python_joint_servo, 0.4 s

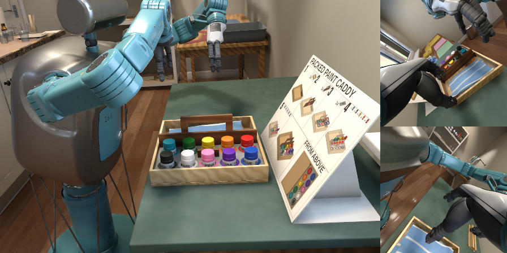R joints 128 33 -73 116 124 -64 -7, 375 1 238, -1 9 -100, -11 99 9, 96, tips 15 -12 123, 21 104 125, 4 106 125. L joints 119 41 -72 96 118 -75 -22, 521 97 224, 1 -8 -100, -14 99 -8, 64, tips 15 -7 124, 21 -87 126, 4 -87 126. Torso joints 136. Base. Camera 654 -983 518, -19 89 -42, 98 18 -7
right.servo_j([2.231, 0.576, -1.280, 2.020, 2.156, -1.123, -0.125])
right.gripper.move(0.096)
right.move_thumb(0.015, -0.012, 0.123)
right.move_index(0.021, 0.104, 0.125)
right.move_middle(0.004, 0.106, 0.125)
left.servo_j([2.082, 0.720, -1.259, 1.673, 2.065, -1.316, -0.383])
left.gripper.move(0.064)
left.move_thumb(0.015, -0.007, 0.124)
left.move_index(0.021, -0.087, 0.126)
left.move_middle(0.004, -0.087, 0.126)
torso.move(0.136)
base.move(0.000, 0.000, 0.000)

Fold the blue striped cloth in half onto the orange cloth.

right.servo_j([2.272, 0.566, -1.278, 2.000, 2.193, -1.132, -0.120])
right.move_index(0.021, 0.106, 0.124)
left.servo_j([2.120, 0.752, -1.251, 1.656, 2.110, -1.365, -0.400])
left.gripper.move(0.095)
left.move_thumb(0.015, 0.011, 0.123)
left.move_index(0.021, -0.101, 0.126)
left.move_middle(0.004, -0.104, 0.126)
